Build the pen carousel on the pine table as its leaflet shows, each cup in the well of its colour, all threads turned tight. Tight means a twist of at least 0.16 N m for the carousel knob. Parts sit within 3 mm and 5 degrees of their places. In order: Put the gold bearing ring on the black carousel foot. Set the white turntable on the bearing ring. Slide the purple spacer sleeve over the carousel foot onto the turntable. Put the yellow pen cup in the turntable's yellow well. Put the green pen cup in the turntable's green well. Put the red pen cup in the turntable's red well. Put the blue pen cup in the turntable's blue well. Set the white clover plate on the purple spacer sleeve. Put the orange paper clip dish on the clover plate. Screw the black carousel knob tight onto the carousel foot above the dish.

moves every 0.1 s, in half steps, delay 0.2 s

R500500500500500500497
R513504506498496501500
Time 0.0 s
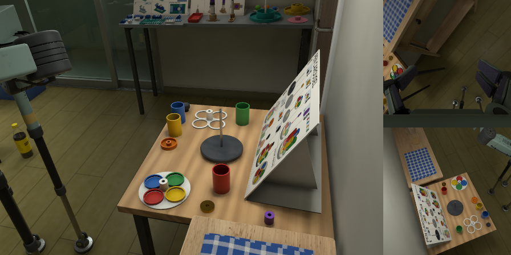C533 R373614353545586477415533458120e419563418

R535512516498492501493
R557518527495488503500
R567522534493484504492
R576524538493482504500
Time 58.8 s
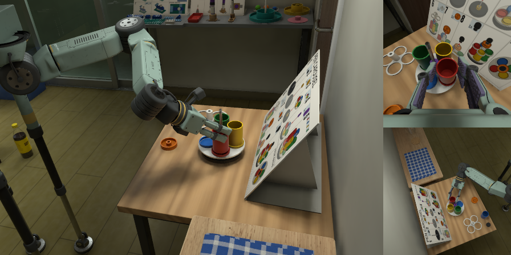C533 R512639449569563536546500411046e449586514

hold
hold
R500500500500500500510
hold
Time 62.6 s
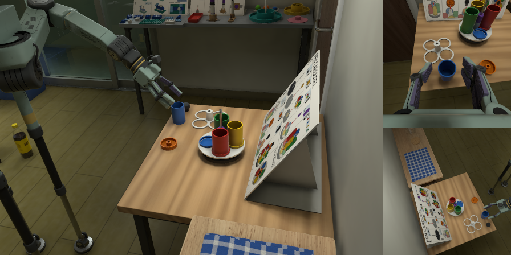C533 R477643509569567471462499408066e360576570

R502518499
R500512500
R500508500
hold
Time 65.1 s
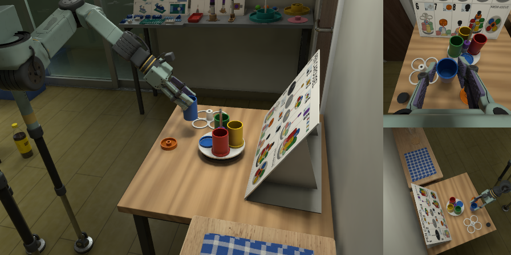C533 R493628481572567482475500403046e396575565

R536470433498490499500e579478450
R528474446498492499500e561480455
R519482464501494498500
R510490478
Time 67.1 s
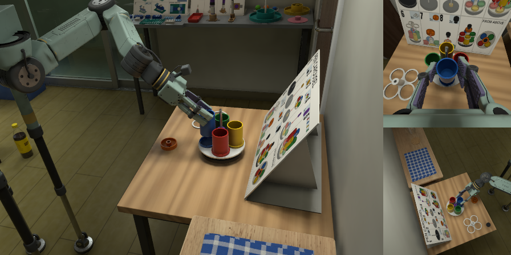C533 R503634461573567489485500401046e422578550

R500518500e501508502
R500512500
R500508500
hold
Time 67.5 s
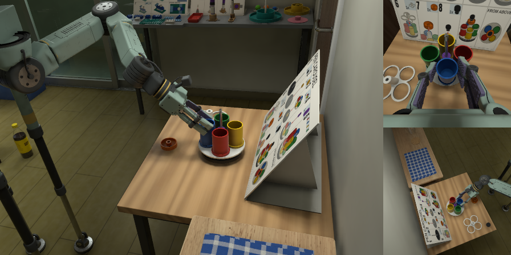C533 R503639461573567489485500401046e423581550

R500502500
hold
hold
R500502500500500500510
hold
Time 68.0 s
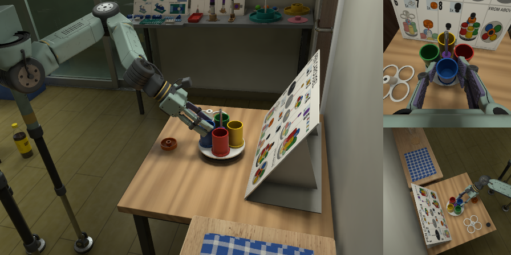C533 R503640461574567489485500401046e423581550

hold
hold
hold
hold
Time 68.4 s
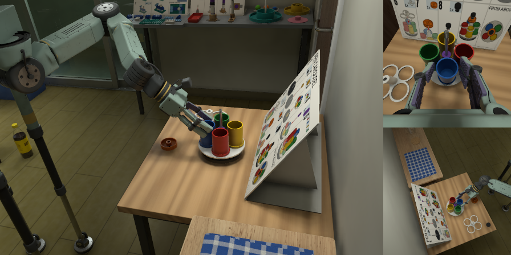C533 R503640461574567489485500401056e423581550

R484482504
R468468512500498500497
R468474539500492500500
R481492567498486499493e448490535
R497512591499480498500e445504539
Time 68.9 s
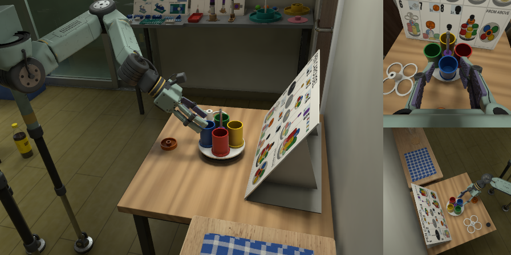C533 R498636465574567491487500401054e418578553

R509526600501478498496e450516536
R516534606501476498500e453522532
R515532602501476498497e459522526
R511526586501480498500e468518518
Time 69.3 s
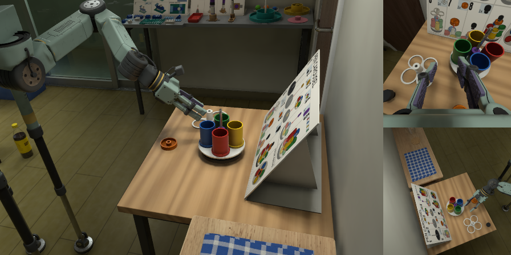C533 R499640487575566502504499400046e407581561

R509522569501484498500
R507516550501488498500
R504508528500492500500
R503504520
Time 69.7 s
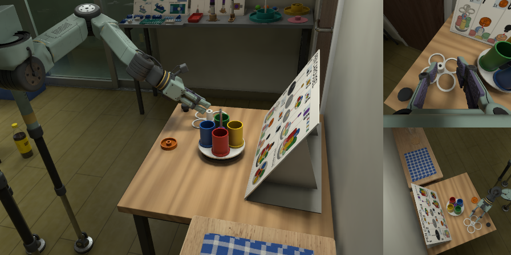C533 R501645502576565512516499401043e401585565

R501504511500498500500
hold
hold
hold
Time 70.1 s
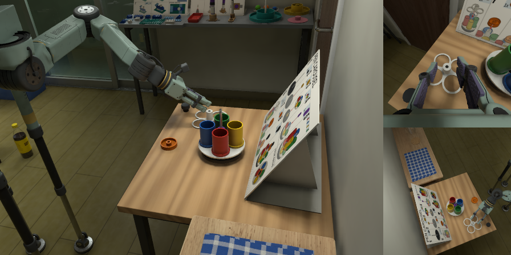C533 R502646505575565513518499402043e400586565

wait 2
R510514503
R518528503
R520532504502500501500
R516530502e516514494
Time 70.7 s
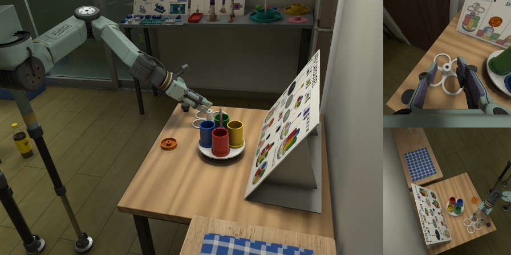C533 R504649505575565513518499402043e401588565

R508524500e512510495
R504518501
R501510502
R500508500
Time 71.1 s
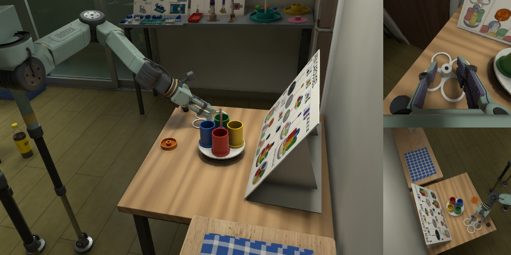C533 R506655506575565514518500402043e404591564

hold
hold
hold
R499500502500500500470
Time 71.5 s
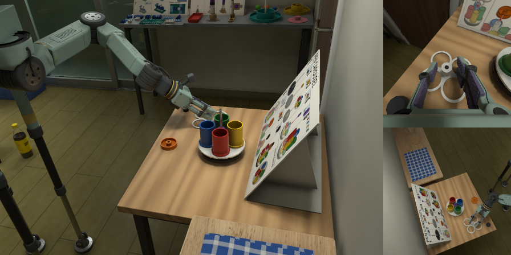C533 R506655506575565514518500402043e404592564

hold
R500500500
hold
hold
hold
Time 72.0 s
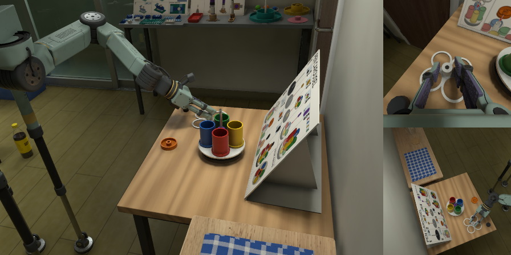C533 R506655506575565514518500402024e404592564

hold
hold
hold
hold
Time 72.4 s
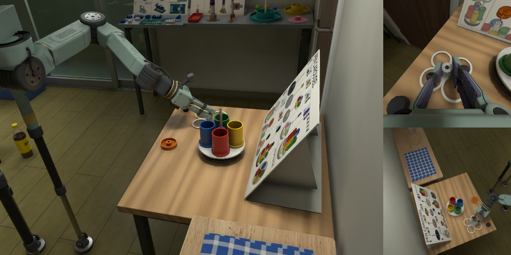C533 R506655506575565514518500402022e404592564

R492480498
R485454496
R478428490500504500500e479446502
R474414482500508500500e473434501
R474410468500518500500e467432499
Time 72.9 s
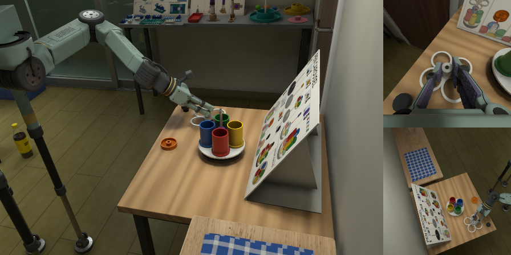C533 R503646505575565513517500401022e401585565

R476414452500530500500
R481430443500534500500
R488442440500536500500
R492454440498538499500
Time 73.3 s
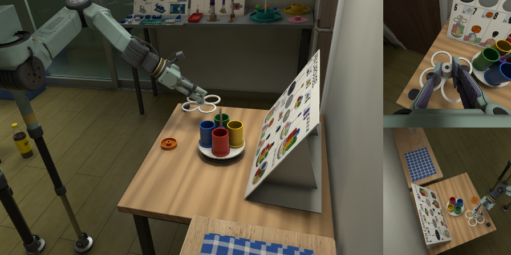C533 R498630497576565501501500400022e394572564

R492460441498538499500e492510506
R492462441500540500500e498514506
R493466444500538500500e502498499
R495470453498530499500e504490495
